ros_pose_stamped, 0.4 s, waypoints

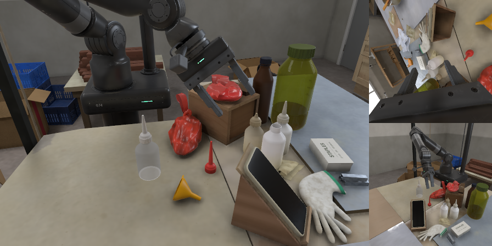R 581 319 210, 26 57 -78, -15 -77 -62, 69. Camera 1052 156 435, -86 11 -49, 14 99 -3
pose: {position: {x: 0.5810, y: 0.3186, z: 0.2099}, orientation: {x: -0.936, y: 0.114, z: -0.101, w: 0.319}}
gripper: {position: 0.0691}

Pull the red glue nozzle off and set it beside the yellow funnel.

pose: {position: {x: 0.5842, y: 0.3233, z: 0.2103}, orientation: {x: -0.937, y: 0.120, z: -0.099, w: 0.314}}
